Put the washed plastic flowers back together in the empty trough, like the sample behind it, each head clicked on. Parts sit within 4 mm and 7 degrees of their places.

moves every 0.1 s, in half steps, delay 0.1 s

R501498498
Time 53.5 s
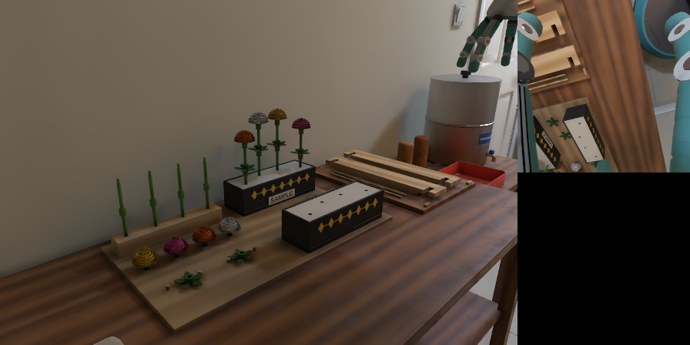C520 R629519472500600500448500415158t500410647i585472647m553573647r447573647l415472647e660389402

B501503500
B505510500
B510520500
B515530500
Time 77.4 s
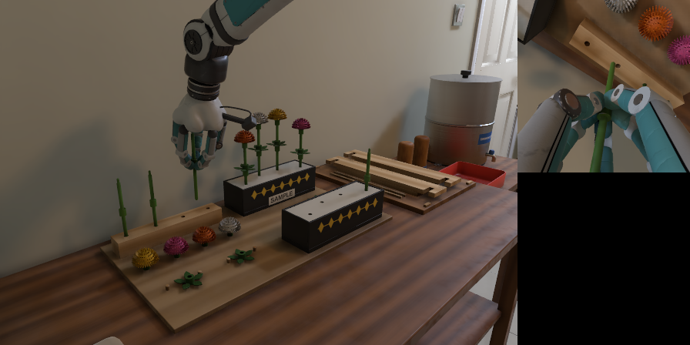C520 R467562450481595523408491462008t500490647i511496646m508511647r492510647l489497646e547463374

R597480475495502496500
R599484473495502496500
R600488475495500496500
R600492475
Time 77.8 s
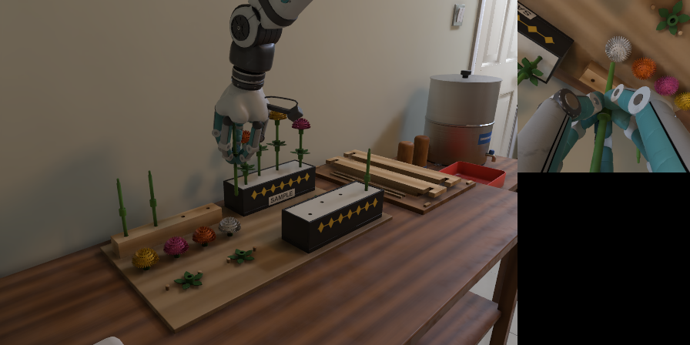C520 R488558444483596521407492463008t500490647i511496646m508511647r492510647l489497646e560448369

R599494473498500496500m487480485r516481484l521505485
R599498473497500495500
R599504473
R585512477497500497500
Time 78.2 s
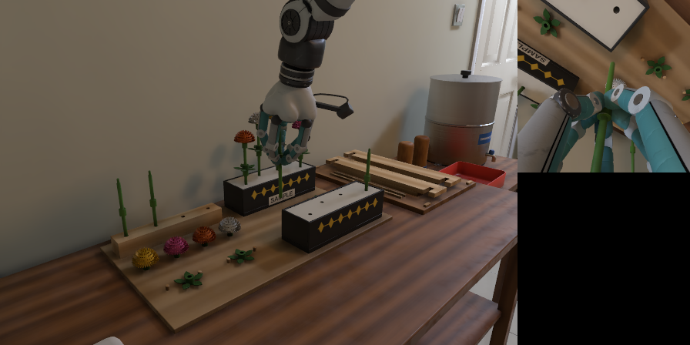C520 R510558439485597519407493463008t500490647i511496647m508511647r492510647l489497646e571438364

R562518482
R537518490
hold
hold
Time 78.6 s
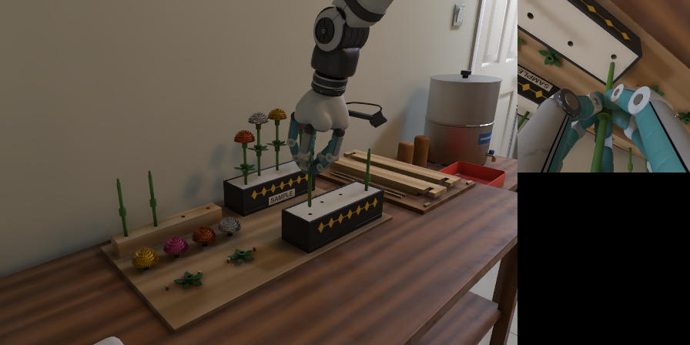C520 R522561436486597518407494463008t500490647i511496647m508511647r492510647l489497646e577434362

hold
hold
hold
R504504501499500502500
R504510501499500504500i479508485m487480484
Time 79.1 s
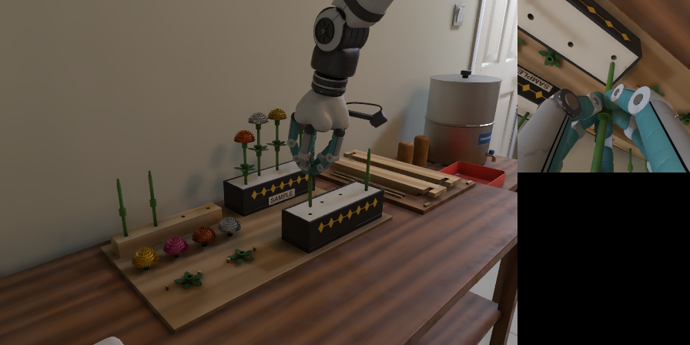C520 R522561436486597518407494463008t500490647i511496647m508511647r492510647l489497646e577434362

R504514501
R503516500
R503520500
R501524498
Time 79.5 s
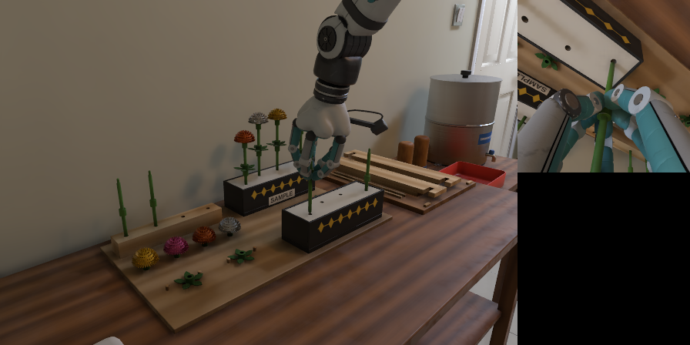C520 R522565436484597518407492463008t500490647i511497647m508511647r492510647l489497646e577435364

R501530498
R501538498
R503544500
R503542500
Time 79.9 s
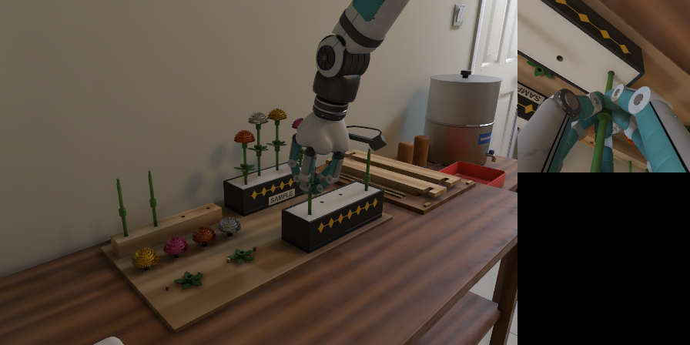C520 R522573436484597518407492463008t500490647i511497647m508511647r492510647l489497646e574438367

R503532500
R501520498
R501508498
R501502498
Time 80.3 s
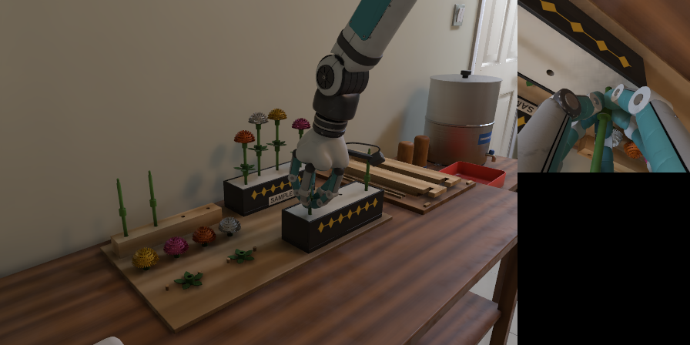C520 R523580436484597518407492463008t500490647i511497647m508511647r492510647l489497646e572442371

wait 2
Rt500509495i489504493m493489493r508490493l511502493
R501498498t500501500i499500500m500499500r500499500l501500500
Rt500499500i501500500m500501500r500501500l499500500
hold
Rt500499499i500500499m500500499r500500499l500500499
Ri501500499m501500499r500500499l500500499
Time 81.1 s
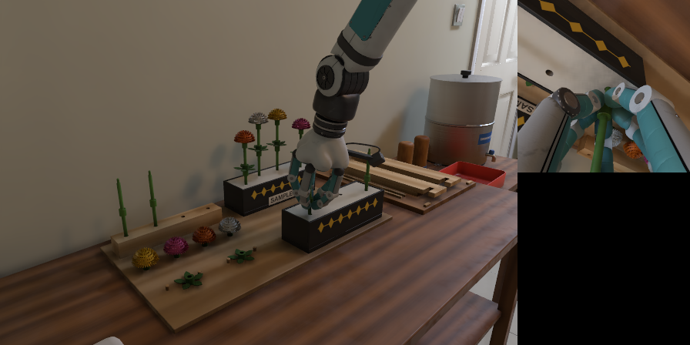C520 R522580436484597518407492463012t500488648i513496647m509513647r491512648l487496647e571442371

Rt500495499i504499499m503503499r497504499l496498499
Rt500490499i509497499m506507499r495507499l491497499
Rt500488499i510496500m507509500r494508499l489496500
Rt500492500i507497501m504506501r496505500l493497501
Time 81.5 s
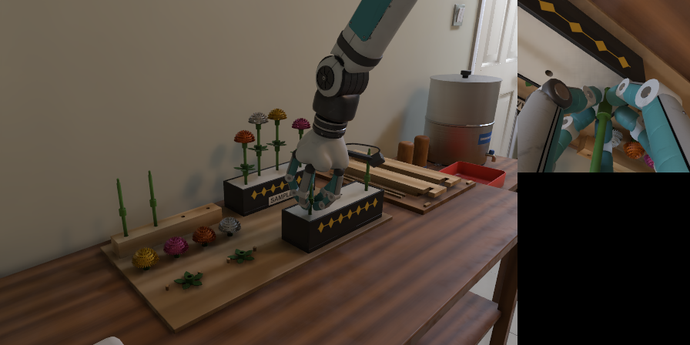C520 R522580436484597518407492463024t500481646i519494646m512517646r488516646l482495645e571442371

Ri503499501m501502501r499502501
R502480501
R502452501m499499500
R503430500
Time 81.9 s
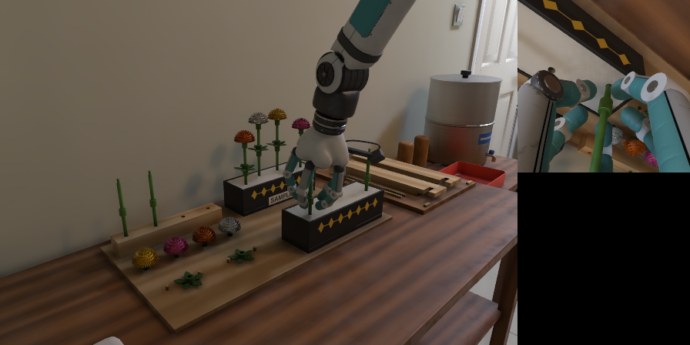C520 R522577436484597518407492463034t500475646i523492647m515521647r486520647l477492646e572441370

R503420497
R502418501497502500500
R501420508494502498500
R499444526492502494500
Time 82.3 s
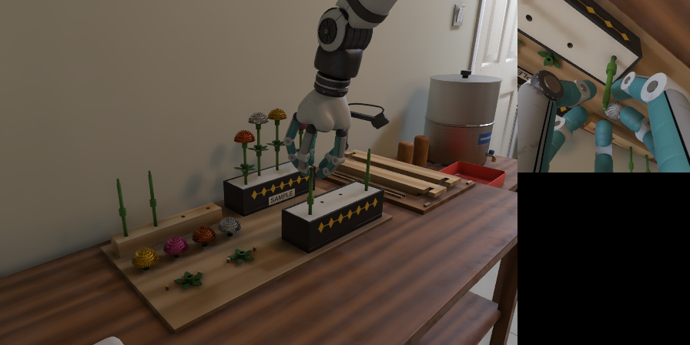C520 R523559437485597517407492464033t500475646i523492647m515520647r486520647l477492646e578434362

R498484548491504492500
R497526566488506490500
R498556574485508487500
R499574575483510486500
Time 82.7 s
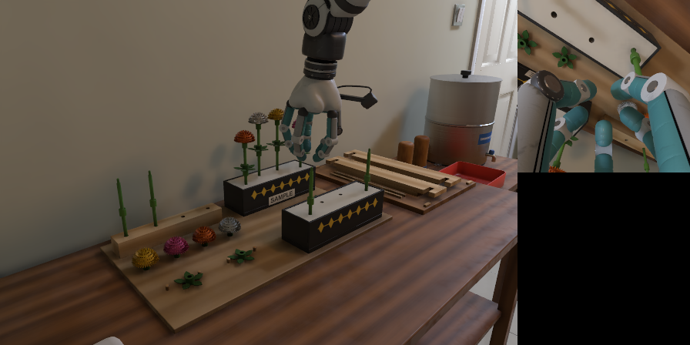C520 R522559448492599509405496468033t500475646i523492647m515520647r486520647l477492646e575439369

R500580571483508486500
R500580565483508486500
R498576561485508487500
R497570556489506491500
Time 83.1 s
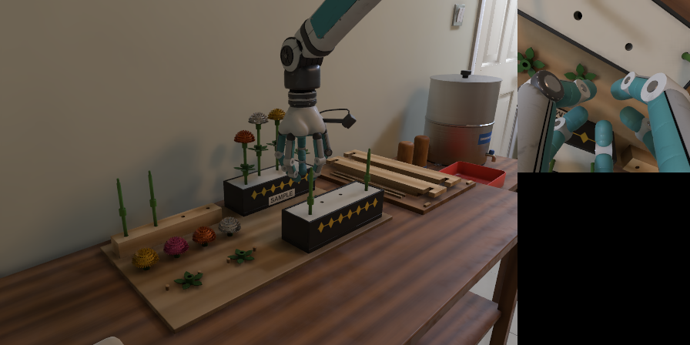C520 R521577463504600495403503475033t500475646i523492647m514520647r486520647l477492646e566461388

R499558544492504494500
R501540530495504496500
R501516514
R500500503
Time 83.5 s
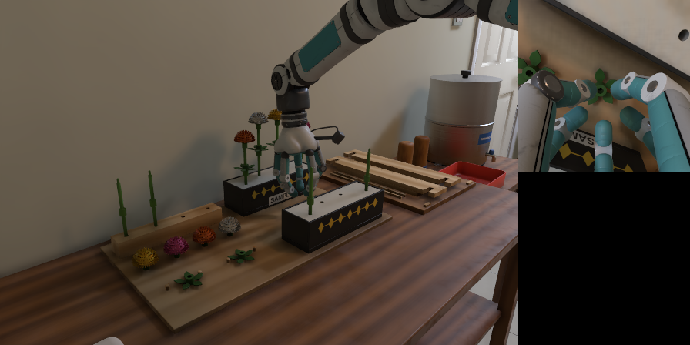C520 R521589472509599488403506478033t500475646i523492647m514520647r486520647l477492646e562483398

hold
R500498497
hold
hold
R500496497
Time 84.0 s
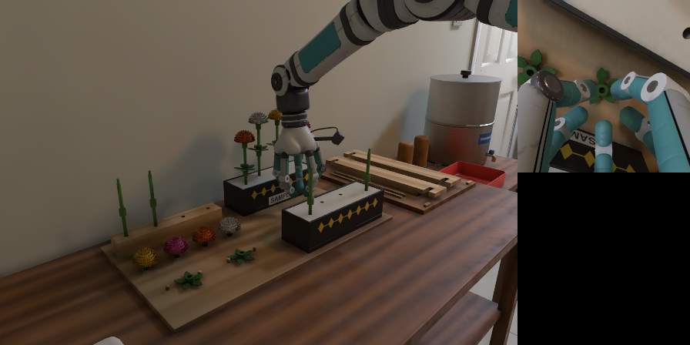C520 R521589472509599489403506478033t500475646i523492647m514520647r486520647l477492646e562484398

hold
hold
R500498497
hold
hold
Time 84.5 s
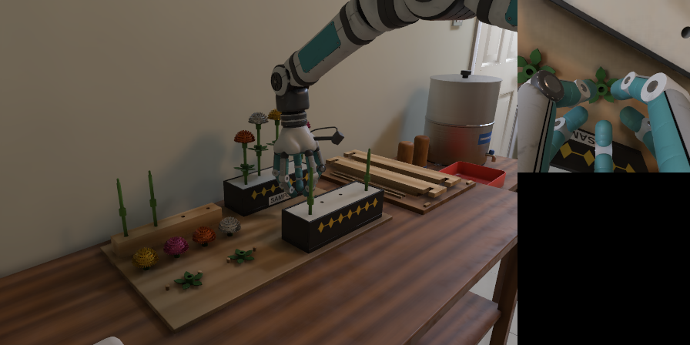C520 R521589472509599489403506478033t500475646i523492647m514520647r486520647l477492646e562484398

R501516498
R501538498500498500500
R501546498
R501540498
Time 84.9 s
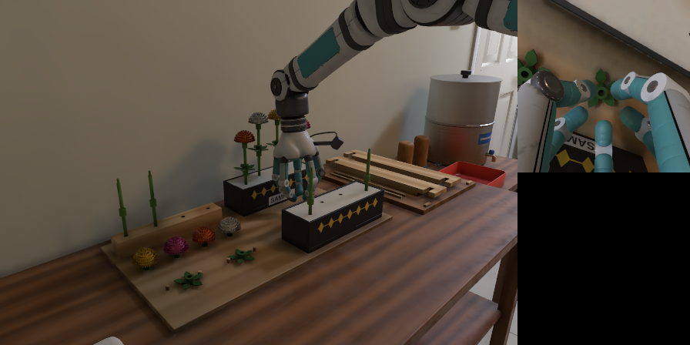C520 R521593472509599489403506477033t500475646i523492647m514520647r486520647l477492646e561487399

R501528498
R501518498
R503510497
hold
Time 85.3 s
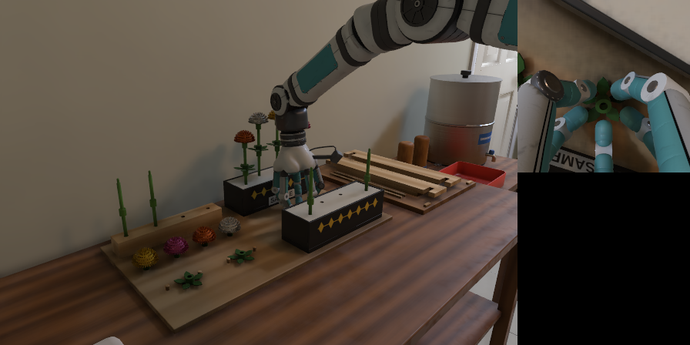C520 R521600472509599489403506477033t500475646i523492647m514520647r486520647l477492646e561492400

hold
R501498498
hold
R501498498502500501500t500502500i497501500m498498500r502497500l502501500
R503498497505500504500t500504500i495502500m497496500r503496500l504502500
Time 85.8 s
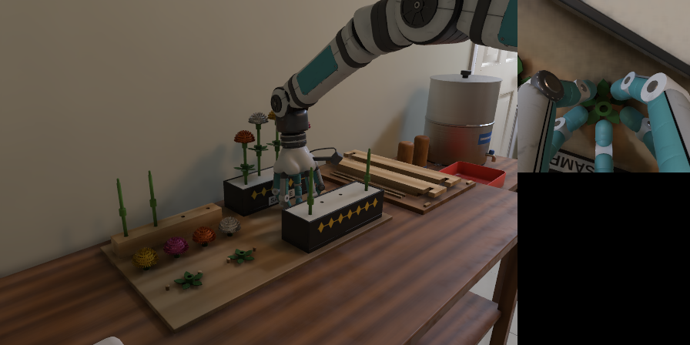C520 R521601472509599489403506477033t500475646i523492647m514520647r486519647l477492646e561492400

R503498497506500505500t500504500m497496500r503495500l504502500
R501498496509500508500t500504500i495502500m497496500r503495500l505502500
R501498496511500509500t500504500i495501500m497496500r503495500l505502500
R503500497511500509500t500505501i494502500m497495500r504495500l505502500
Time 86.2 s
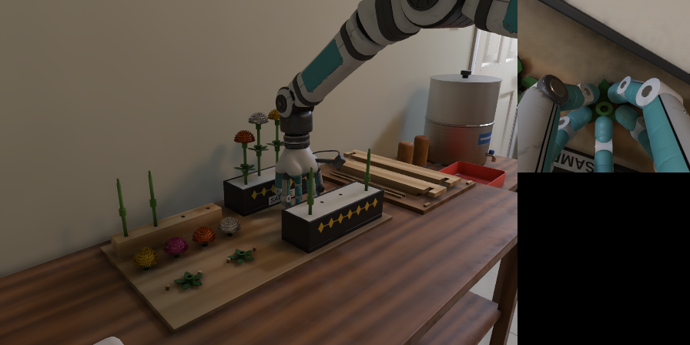C520 R521601472504600495403502477022t500480646i519494647m511516647r489515647l482494647e562487399

R503500497509500505500t500505500i493502499m496495499r504494499l505502499
Rt500500499i498501499m498498499r501498499l506502499
R500502497502500501500t500505497i492504495m495494496r505493495l508503496
Rt500510495i485506491m491488492r510487491l514505492
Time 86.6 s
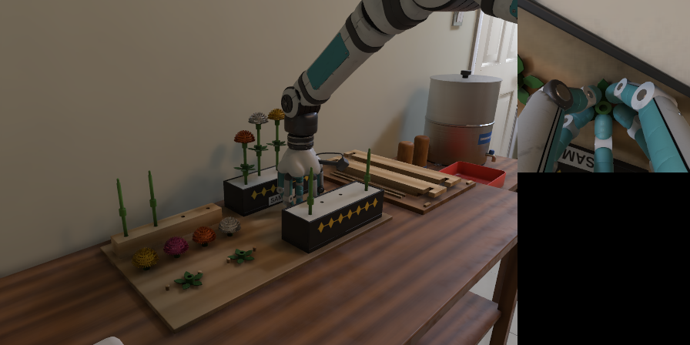C520 R521600472500600500403500477019t500482647i517494648m511514648r490513648l483494648e563481398

R501492498t500514493i479508487m487483487r513482487l520507487
R503468497r513481486
R508440496t500511494i483506490m489487490r511485490l516505490
R524418494500504500500t500510495i484506491m490487491r510486491l515505491
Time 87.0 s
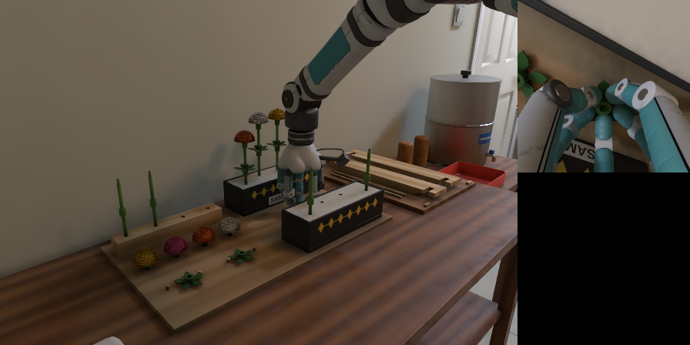C520 R521596472500600500403500477018t500483647i517494648m511514648r490514648l484494648e563479397

R538408493500508500500
R549406489500508500500i483506490r511485490l516505490
R557410488498508499500t500512494i481507489m488485489r512483489l517506489
R563414488498508499500t500513493i480507488m487484488r513482487l519506488
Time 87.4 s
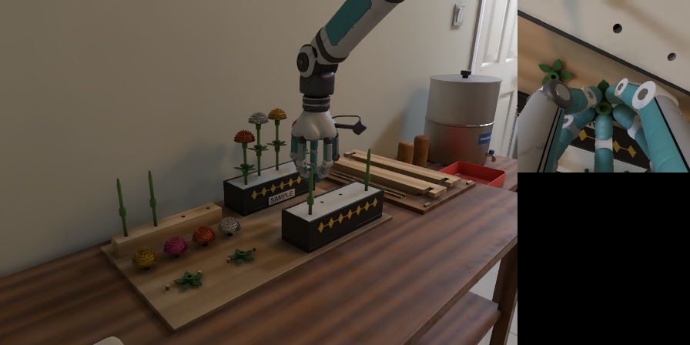C520 R530576470500600501402500482018t500483647i517494648m511514648r490514648l483494648e569464392

R566416488498510499500t500514492i479507487m487483487r513481486l520507487
R567416486500510500500
R567418486500510500500
R567420486498508499500
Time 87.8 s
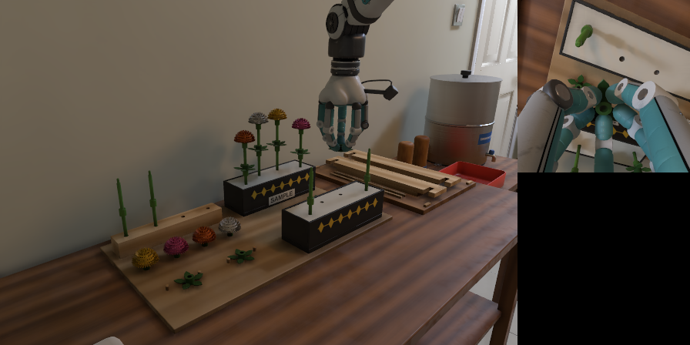C520 R545558468500600501401500490018t500483647i517494648m511514648r490514648l484494648e579450385

R564426486498506499500
R552442489500504500500
R535460493500504500500t500512493i481507488m488484488r512483488l518506488
R517480496498502499500t500510495i484506491m490487491r510486491l515505491
